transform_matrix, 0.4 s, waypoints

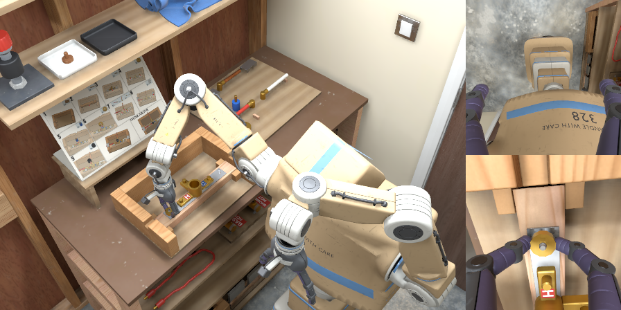R 219 -521 70, 0 0 -100, -9 -100 0, 23, tips 0 -20 146, 0 19 146. L 280 44 395, 0 0 -100, 0 -100 0, 126, tips 0 75 146, 0 -74 147. Base. Camera 739 390 1446, -46 -50 -74, -71 71 -4
right matrix: 0.996 -0.090 0.000 0.219 -0.090 -0.996 0.000 -0.521 0.000 0.000 -1.000 0.070; gripper: 0.023; thumb: 0.000 -0.020 0.146; index: 0.000 0.019 0.146
left matrix: 1.000 0.000 -0.002 0.280 0.000 -1.000 0.002 0.044 -0.002 -0.002 -1.000 0.395; gripper: 0.126; thumb: 0.000 0.075 0.146; index: 0.000 -0.074 0.147
base: 0.000 0.000 0.000

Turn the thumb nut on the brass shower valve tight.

right matrix: 0.848 -0.530 -0.001 0.219 -0.530 -0.848 0.002 -0.522 -0.002 -0.001 -1.000 0.071; gripper: 0.008; thumb: 0.000 -0.006 0.140; index: 0.000 -0.001 0.138
